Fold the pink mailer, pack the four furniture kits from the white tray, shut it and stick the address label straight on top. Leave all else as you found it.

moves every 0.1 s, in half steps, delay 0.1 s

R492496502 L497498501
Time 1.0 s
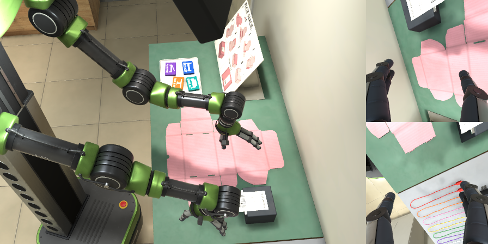C553 R504816375500600500596500470126t500425646i512574647m488574647e440729382 L543815453546588486416548526126t500575645i512426647m488426647e449760482

L490500486494500499500
Re500496500 L479502466487498494500
L455500432479496492500
L425496401475492491500
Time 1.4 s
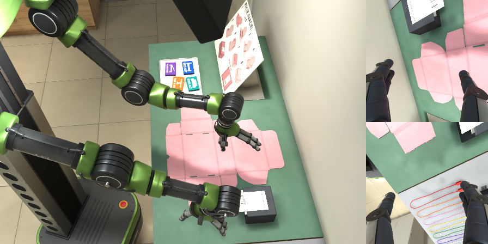C553 R504816375500600500596500470126t500425646i512574647m488574647e441729382 L541816449548586482417551523126t500575645i512426647m488426647e446762482

L412488396479492492500
L418486413489492495500
L441488444
hold
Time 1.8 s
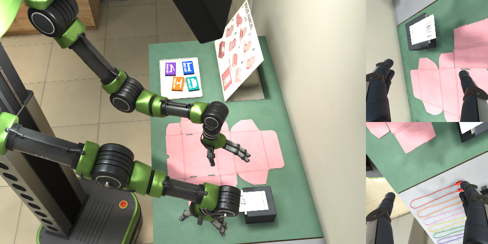C553 R504816375500600500596500470126t500425646i512574647m488574647e441728382 L527814433552582477418555514126t500575645i512426647m488426647e435769480

hold
hold
hold
hold
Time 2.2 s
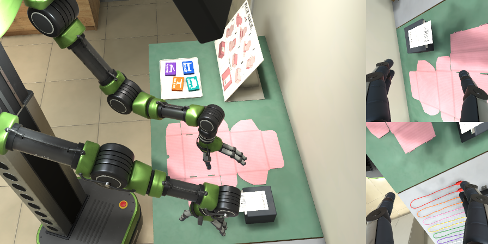C553 R504816375500600500596500470126t500425646i512574647m488574647e441728382 L527814433551583477418555514126t500575645i512426647m488426647e434769479

hold
hold
L497496501
L496496500
Re494506501
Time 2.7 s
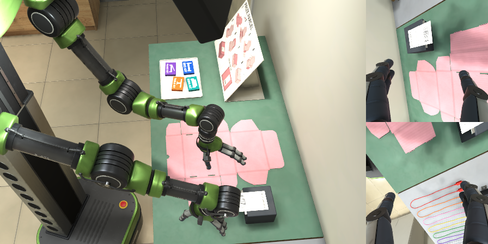C553 R504816375500600500596500470126t500425646i512574647m488574647e441728382 L527814433551583477418555514126t500575645i512426647m488426647e434770479

hold
L497498501
hold
hold
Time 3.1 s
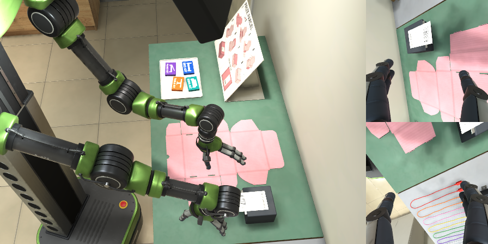C553 R504816375500600500596500470126t500425646i512574647m488574647e441729382 L526814433551583477418555514126t500575645i512426647m488426647e434770479

B501500501
B504502510
B509506526
B515511544
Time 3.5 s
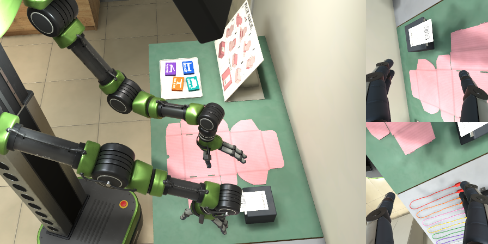C553 R508816380500600500596500474126t500425646i512574647m488574647e445728386 L528813438552583479418555512126t500575645i512426647m488426647e435769482

B520514557
B523516565
B523517568
B522517566
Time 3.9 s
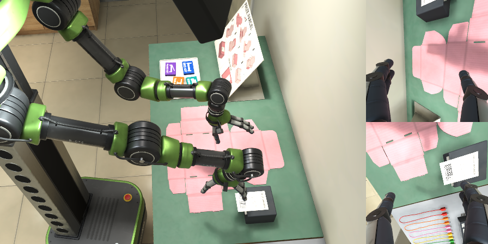C553 R530816414499600500600501491126t500425646i512574647m488574647e466728407 L540814475555583488416555496126t500575645i512426647m488426647e439769501

L491494499 B520515559
R486492496 B516511547
B510507531
hold
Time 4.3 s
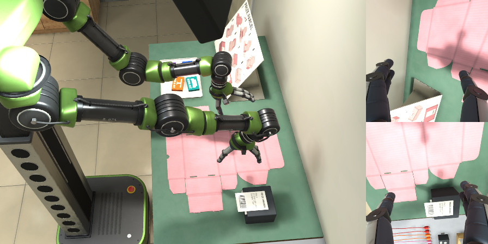C553 R542816443500600499600501506126t500425646i512574647m488574647e480728427 L542814505556583496418555485126t500575645i512426647m488426647e439770515

hold
hold
hold
hold
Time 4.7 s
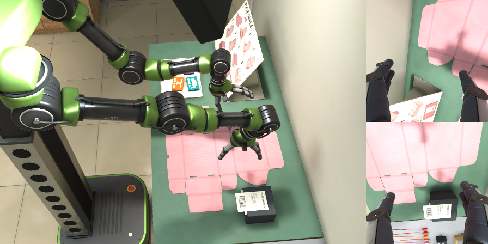C553 R541816441500600500600500506126t500425646i512574647m488574647e480728427 L542813504556583496418555485126t500575645i512426647m488426647e439770516

hold
hold
hold
hold
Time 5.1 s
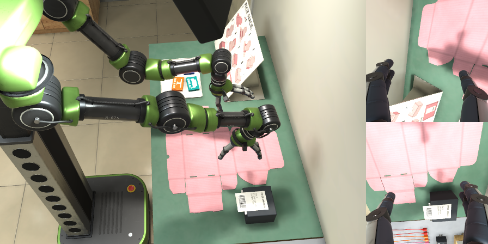C553 R542816442500600500600500506126t500425646i512574647m488574647e480728427 L542814505556583496418555485126t500575645i512426647m488426647e439770516

hold
R490500496 L498502499
R491514499e500516500 L498516499e506514499
R493532500e500534500 L499534502e504532500
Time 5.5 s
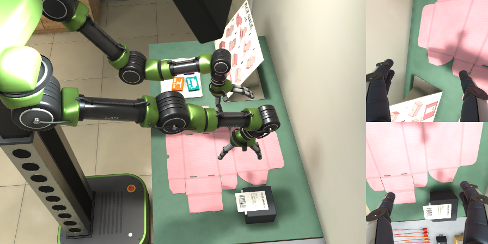C553 R542817442500600500600500506126t500425646i512574647m488574647e480728427 L542815504556583496418555485126t500575645i512426647m488426647e440770516

R493544500e500550500 L497548501e504548500
R494544499e500548500 L497546501e504548500
R494530499e501534498 L498532499e504534500
hold
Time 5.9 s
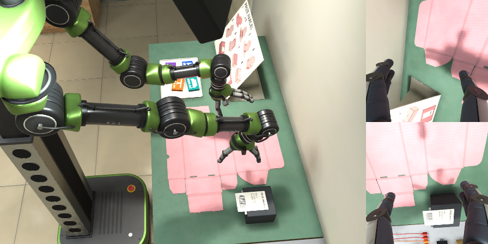C553 R542824442500600500600500506126t500425646i512574647m488574647e480735427 L542822504556583496418555485126t500575645i512426647m488426647e439777516

hold
hold
hold
hold
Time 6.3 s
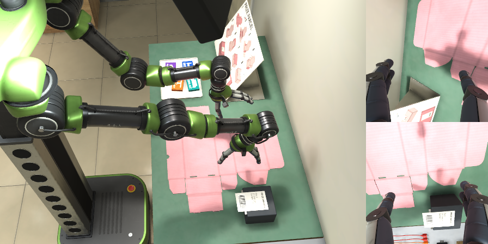C553 R542825442500600500600500506126t500425646i512574647m488574647e480736427 L542822504556583496418555485126t500575645i512426647m488426647e439778516

hold
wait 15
R491500499500502500500t500501500i500499500m500499500 L494500501500498500500t500499500i500501500m500501500
R487518501500512496500t500509500i500491500m500491500e484540495 L477502500496492500500t500491500i500509500m500509500
R481542504500524493500t500512500i500488500m500488500e466572490 L452508498490482501500t500488500i500512500m500512500
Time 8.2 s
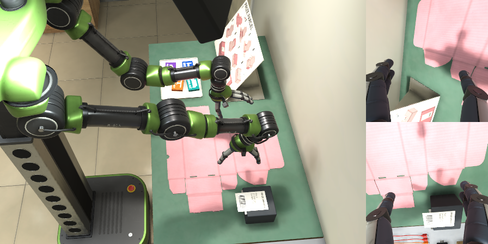C553 R542825442500600500600500505126t500426646i512573647m488573647e480737427 L542822504556583496418555484126t500574646i512427647m488427647e439779516

R472564506502540489500t500511499i500489499m500489499 L421516498479468503500t500489500i500511500m500511500
R467572508504554486500t500510499i500490499m500490499 L394524495470456510500t500489500i500511500m500511500
R464566506507566485500t500511500i500489500m500489500 L377530496462444516500t500489500i500511500m500511500
R460552501510572485500t500512500i500488500m500488500 L367534497457438523500t500489500i500511500m500511500
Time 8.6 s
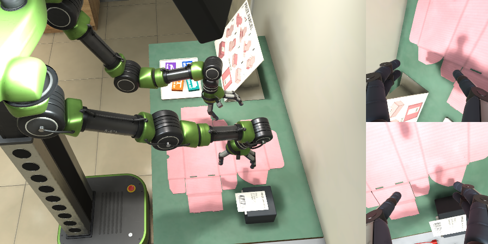C553 R539835444505600500598495483099t500441645i512557646m488557646e469756424 L530825504554584497421550464099t500559646i512442647m488442647e426786518

R453534492513574487500t500512500i500488499m500488499 L370536501457436527500t500489500i500511500m500511500
R442518483515574491500t500512495i500488494m500488494 L375536507457434532500t500489497i500511496m500511496
R428506472518574494500t500512490i500487489m500487489 L385536511462434535500t500489492i500511491m500511491
R413498462520576498500t500513485i500487486m500487486 L392534515465436537500t500488486i500513485m500513485
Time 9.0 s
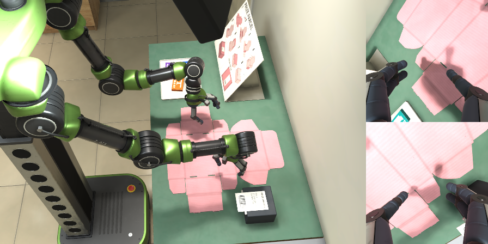C553 R531841442513599503583491445067t500457643i512541643m488541643e451774417 L510831505543590494435526428070t500545644i512457645m488457645e410791520

R391494456521576504500t500511489i500489490m500489490 L397534518468436539500t500488487i500511488m500511488
R371494450520578510500t500502499i500499499m500499499 L403532520472438541500t500494495i500501499m500501499
R351498447520576517500t500509497i500495498m500495498 L406532522475438543500t500494498i500503499m500503499
R341502448520572522500t500502498i500498498m500498498 L412530523478438543500t500499498i500502498m500502498
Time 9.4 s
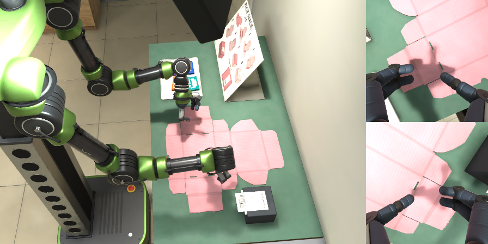C553 R514840435513599508553500415046t500467633i512531633m488531633e427788411 L493837507525596490462500408048t500532632i512467634m488467634e399793521

R344508455517566525500i500499498m500499498 L421528521482442540500t500499497i500503496m500503496
R355510464515558526500t500499499i500500499m500500499 L432524519484448537500t500499498i500502498m500502498
R381510475511546524500 L447520517488460530500i500502499m500502499
R411510484508532517500 L461514513491470522500
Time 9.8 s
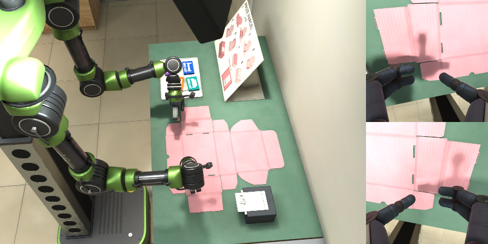C553 R490842429504599514518513403041t500471630i512528631m488528631e403793409 L480841511507599485494485401042t500530629i512471631m488471631e392793520

R446506492504520512500 L476510508496482514500
R473504495503510507500
R489500498
hold
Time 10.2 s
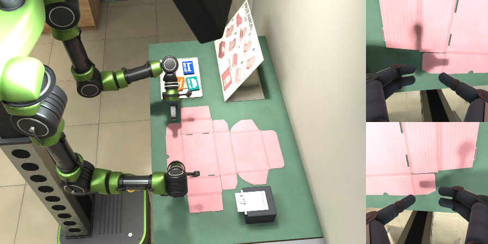C553 R481843427499599517506517402040t500471629i512528630m488528630e397793409 L476843512501598483506483402040t500530629i512472631m488472631e391793520

L498498499
hold
hold
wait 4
R501530498 L496530491
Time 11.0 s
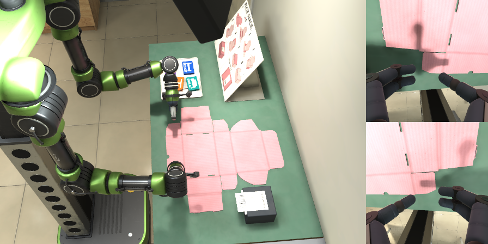C553 R481843427499598517506517402040t500471629i512528630m488528630e397793409 L476843512501598483506483402040t500530629i512472631m488472631e391793520

R503560499498498499500 L497558482
R503578502 L497578479
R501576506 L499574483
R500558507 L499558487
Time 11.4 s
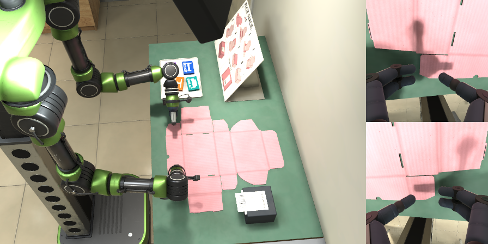C553 R481854428499599517507517402040t500471629i512528630m488528630e398793409 L476854509501598483506483402040t500530629i512472631m488472631e390793520

R497540508 L499540490
R498522511 L499522490
R497510512 L497510489
R497504512 L497502489
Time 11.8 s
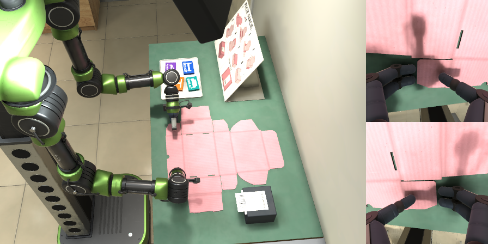C553 R481858429499599517507517402040t500471629i512528630m488528630e398793409 L476858508501599483506483402040t500530629i512472630m488472630e391793520

R498500511502500501500 L497500489498498499500
R497494508509500501500 L498496492491498499500
R498488503516500501500m500500501 L499490494484500499500
R494484501523500500500 L495484497478500498500
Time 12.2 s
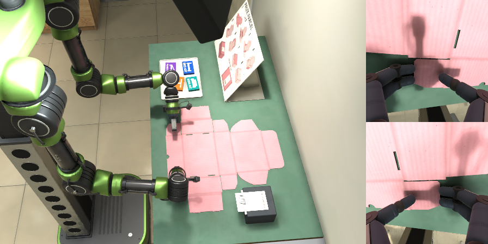C553 R481858430499598520507520402042t500471629i512530631m488530631e398793409 L476858506501598480506480402042t500530629i512471631m488471631e390793520

R491480499525500501500i500498500 L492480497475500499500
R487480499527500503500m500497500 L487478499473500497500m500502500
R482480498527500503500i500497500m500497499 L482480498473500497500i500503500m500503500
R478480501527500503500i500496499m500496499 L480480497473500497500
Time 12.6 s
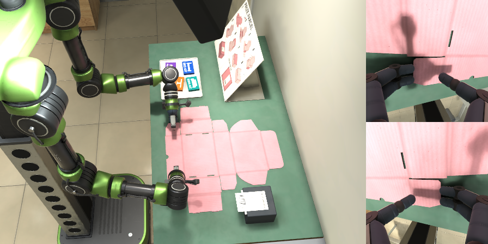C553 R480855430498594533506533406043t500471629i512530631m488530632e398793409 L475855506502594467506467406043t500529629i512470631m488470631e390793520

R478480501525500501500 L479482496475500499500i500504499m500504499
R480482502525500501500i500495499m500495498 L479482496475500499500i500505499m500505499
R482482503523500500500 L482482496475500499500
R483482504523500500500i500494499m500494498 L484482495476500497500i500506498m500506498
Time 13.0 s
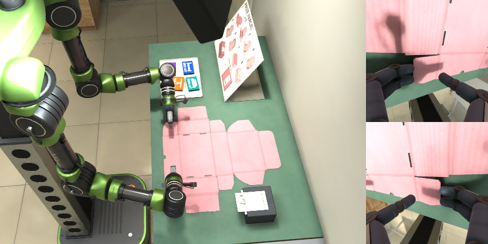C553 R477852430497589545506545411042t500471629i512530631m488530631e397793409 L472852506503589455506454411043t500529629i512469631m488469631e389793520

R485482505522500502500 L488482493478500498500
R488478511523500500500m500494498 L491476487476502497500i500506498m500506498
R490472520524498499500i500495499m500494499 L494470480477502495500i500506499m500506499
R492470528525498497500i500495500 L496468472475502494500
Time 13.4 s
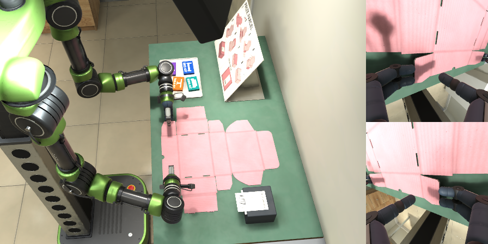C553 R476848431498583555506555417040t500471629i512528629m488528629e397793409 L471848505505583444505444417040t500529629i512472629m488472629e389793520

R491472537524498496500 L497470463476500492500m500504501
R490476546521500497500 L498476454481500493500i500503502m500502502
R489482555515500495500i500500503m500500503 L498482447485500493500i500500503m500500503
R489490559512500496500i500503504m500503504 L499490441490500494500i500497503m500497504
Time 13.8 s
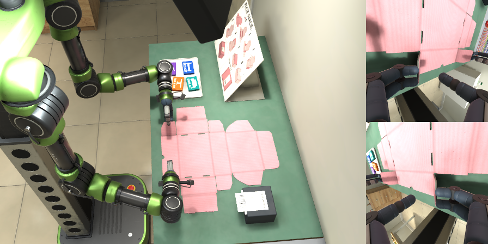C553 R475842438500577564509564423032t500471629i512520627m488520626e396793409 L471842498508576436502436423033t500529629i512480627m488480627e388793519

R490496562510500495500i500506504m500506505 L499496438491500492500i500494504m500493505
R488504561510500495500i500509505m500509506 L499504438493500493500i500492505m500490506
R493504557509500494500i500507503m500506502 L501502442491500492500i500494502m500492504
R493506552509500494500i500504501 L501504446493500493500m500496501
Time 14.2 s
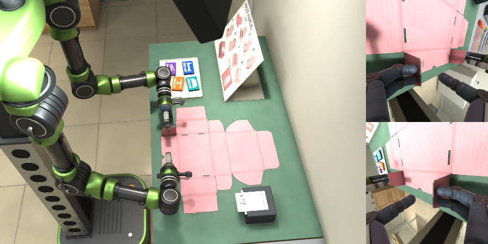C553 R474842446502574567510567426040t500471629i512528632m488527631e392793410 L472842490510574434500433426040t500529629i512473631m488472632e385793518

R493512550508500495500i500501499m500502500 L498510450493500493500m500499499
R492518547508500495500 L499518452494502494500i500500499
R494524543506498494500i500499499 L500526458494502494500m500502498
R496530537506498494500 L500530462496500495500
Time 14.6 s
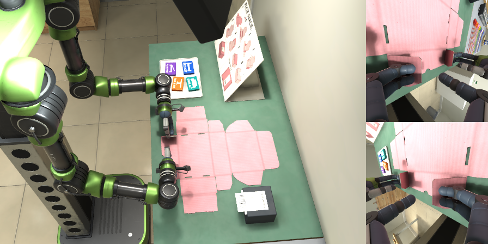C553 R473845455503571570513569429041t500471629i512529631m488529631e391793410 L472845481512571431497431428041t500529629i512472631m488471630e384793519

R496532533503500495500m500499499 L500532467496500495500
R497530524 L499530476499500494500m500501500
R497524517 L499524483
R496516510501500498500 L499518490
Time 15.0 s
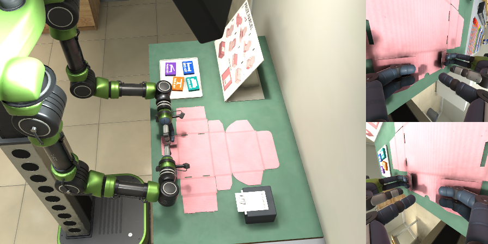C553 R473849459504571571514570430041t500471629i512528631m488528630e392793409 L472849477514570430495430429040t500529629i512472631m488472630e385793519

R498506503 L499506494
R497490493 L497488505m500500501
R498468485 L497468517
R501440468498500499500m500501501 L496440533500498500500
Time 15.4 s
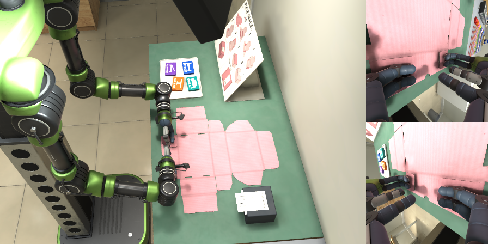C553 R473849458505571571514570430040t500471629i512528631m488528630e392793409 L472848478514570430495430428040t500529629i512472631m488473630e384793519

R506420452494502499500 L500420549506498501500m500499501
R531418432482502506500m500500501 L518420573516498508500
R561432418471502513500 L549432592528498515500
R610462415458502518500 L596462600540498523500
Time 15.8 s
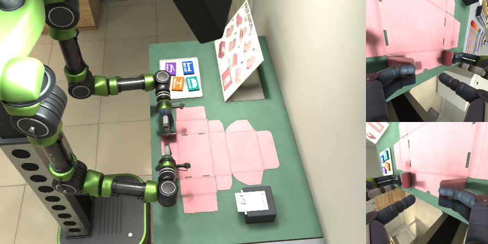C553 R477837449504576565513564425041t500471629i512528631m488528631e393793410 L474837488513575436498435424040t500529629i512472631m488472631e385793519

R647492420450504520500 L633492600547496527500
R670520432442504513500 L659522592554496522500m500500499
R674540444440502505500 L666540582557498514500
R659554458444502498500 L652556567554500508500
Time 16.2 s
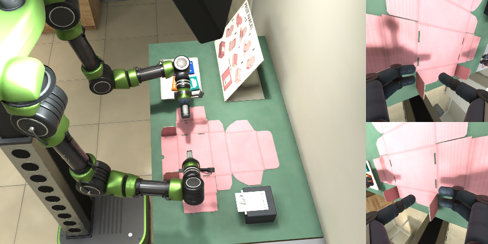C553 R502839436497591541506541409040t500471629i512528631m488528631e418790407 L497839503503591459506458409040t500529629i512472631m488472630e410791524

R636564467453500496500 L631564551547500504500
R603566479465500495500 L599566534537500502500
R575560490476500497500 L573560519526500500500
R543542496486500496500 L541542509
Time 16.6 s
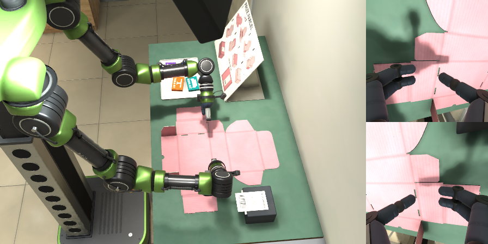C553 R521849431498598520507520402040t500471629i512528631m488528631e438783407 L516849511500598480507480402040t500529629i512472631m488472630e430783526

R520522498
hold
hold
hold
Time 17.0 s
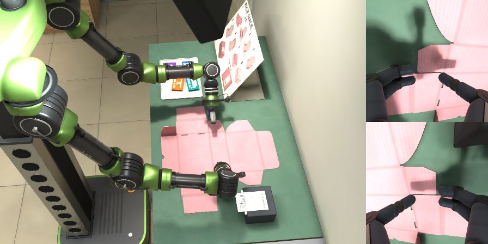C553 R524852431499599517507517402040t500471629i512528631m488528631e441781408 L519852511501598482506482402040t500529629i512472631m488472630e433782526

hold
L500500500
R502502501 L502502501
R510514499 L509516501
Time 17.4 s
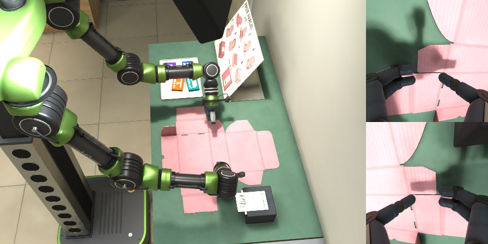C553 R524852431499599517507517402040t500471629i512528631m488528631e441781408 L519852511501598482506482402040t500529629i512472631m488472630e433782526

R519530500 L517530503
R516534501 L516534501
R510530504 L511530497
R502518508 L504518493
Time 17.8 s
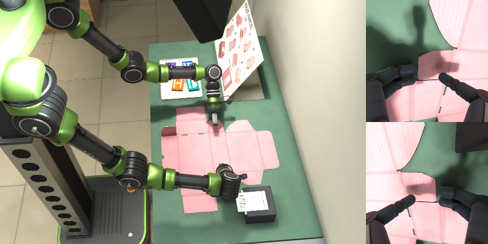C553 R527857431499599517507517402040t500471629i512528631m488528631e446779407 L521857511501598482506482402040t500529629i512472631m488472630e438779527

R498508511 L497508489
R495500511 L497500486
R495500511 L497500486
R497494508509500501500 L499494490491500499500m500499501
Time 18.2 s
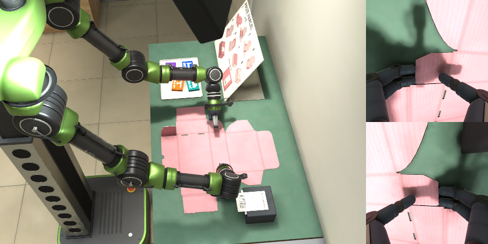C553 R527858433499599517507517402041t500471629i512529631m488529631e446778408 L521858510501598483506483402041t500529629i512471630m488472630e438779526

R498488503518500502500 L499488494482500498500i500500501
R499480502529500502500m500499499 L499480497471500498500
R497470501540500504500i500498499m500498499 L498472499460500496500i500502500m500502500
R497460501552500504500i500497499 L498460499448500496500i500503499
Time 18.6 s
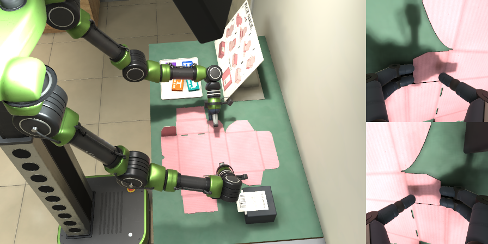C553 R527856433498596529507529405043t500471629i512531631m488531631e448777406 L522856509502596471506471405043t500529629i512469632m488469632e439778528

R498452503559500504500m500496499 L498452496440500493500i500504499m500504499
R496450510553500498500i500495499 L497450489447500490500i500505499m500505499
R494452520542500493500i500494498m500494498 L497452482458500488500i500507498m500506498
R494458529533498488500i500493498m500493498 L496458472469502485500m500507498
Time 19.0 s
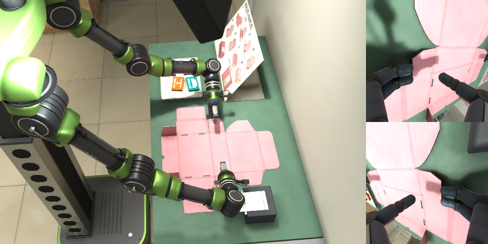C553 R527848434498584554507554416043t500471629i512531630m488531630e451775401 L522848508505584446505445416044t500529629i512469631m488469631e441776533

R490466539527498486500i500493499 L496464462475502484500i500507499m500507499
R489474547523498486500m500495501 L497474451480502483500i500506500
R489482555516498486500 L497482444487502483500m500502502
R489490559512498484500i500500502m500501504 L498490440490502482500i500501502m500499504
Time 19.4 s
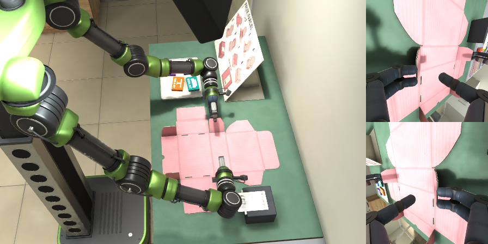C553 R526842440504577564512563423034t500471629i512522627m488521626e447777402 L522842503512577437498437423034t500529629i512478628m488479626e438778532

R488498561510498485500i500503504m500505506 L497496437492502483500i500497503m500495505
R487504563510500485500i500505504m500509507 L496504439492500483500i500495504m500492507
R492504559511500483500i500505502m500508504 L499504441492500483500i500495503m500493504
R490504553510500485500m500503500 L498504447493500484500i500496501m500496500
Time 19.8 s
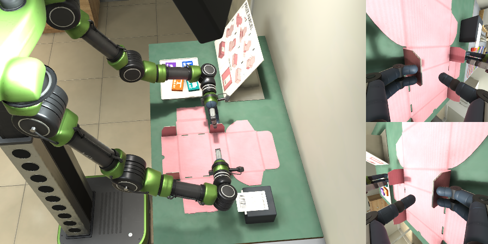C553 R525842450510573567518565426039t500471629i512526631m488527632e442781406 L522842493518573434492434425039t500529629i512474631m488473632e434781528

R490510550508498486500m500502499 L497510448495502485500
R490516546507498488500m500500499 L496518453494502487500i500499499
R492524542507498488500 L499526457494502487500m500500499
R493530538506498490500 L500530462496500488500
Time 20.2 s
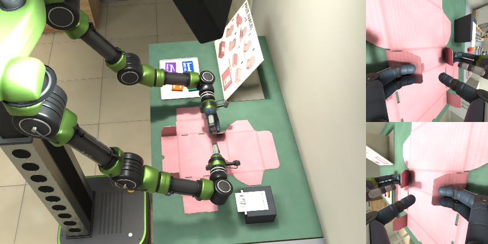C553 R524845457514570570524567429041t500471629i512528631m488529631e442781408 L522845485523569431486433427041t500529629i512472631m488471631e434782526

R494532532505500489500 L500532467497500489500
R494530525m500499500 L498528473499500490500
R494524517501500494500 L497524482500500493500
R495516511500500496500 L496516491m500501500
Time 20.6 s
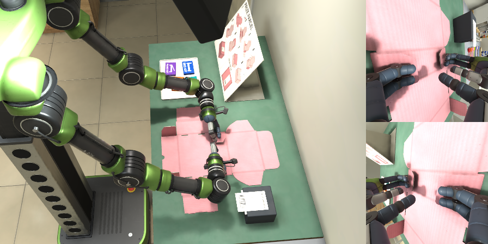C553 R524849462517568572527567431040t500471629i512528631m488528631e444780409 L523849481527567431482433428040t500529629i512472631m488472630e436781524

R497508505 L496508495
R498492496501500503500 L496492502498500503500
R500470486502500508500 L496470514497500508500m500499502
R501442468500500507500 L497442531500498507500
